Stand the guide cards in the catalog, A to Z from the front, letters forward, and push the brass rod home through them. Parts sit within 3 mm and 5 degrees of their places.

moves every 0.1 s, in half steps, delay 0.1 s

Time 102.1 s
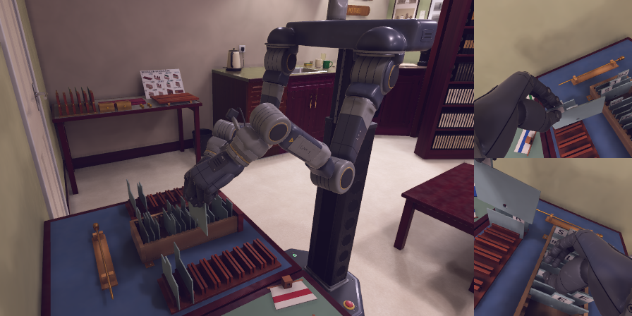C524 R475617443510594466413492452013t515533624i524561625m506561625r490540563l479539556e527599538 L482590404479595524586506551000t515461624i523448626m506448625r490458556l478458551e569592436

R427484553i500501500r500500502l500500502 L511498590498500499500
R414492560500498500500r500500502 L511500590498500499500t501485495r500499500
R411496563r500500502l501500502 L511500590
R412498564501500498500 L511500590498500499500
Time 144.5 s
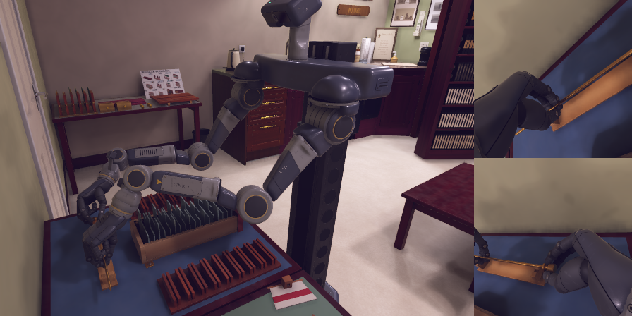C524 R392638446539560430413500451008t515534624i524558625m506558625r491540559l479540553e467615521 L417639402507599488586501550000t515456623i524449625m506450624r491460558l479460553e514606420

R503498499r499501498 Ll500499499
R503496499500498500500 L502496501r500499499l500499499
R503482499502498496500 L502484501497502496500
R502466501501498494500t501519493r500502499l500501499 L502466501494502495500r500498499
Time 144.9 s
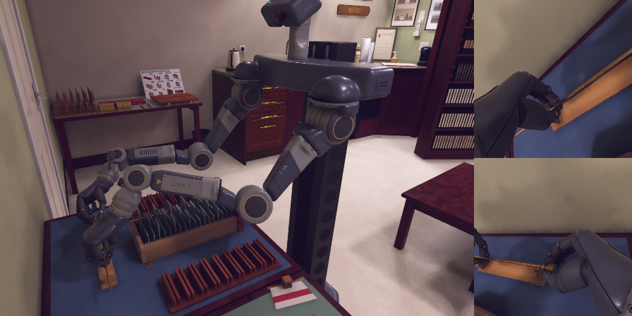C524 R392637446540560431413501450008t515534624i524558625m506558625r490541557l478541552e466614521 L418639402507599487586500550000t515456623i524449625m506450624r490459557l478459551e513605420

R502440501502498492500 L502440501489500495500l500499500
R503420499505500489500 L502420501486500493500
R504414500506500487500 L505414503486500493500
R511422505505500489500 L511422505488500492500
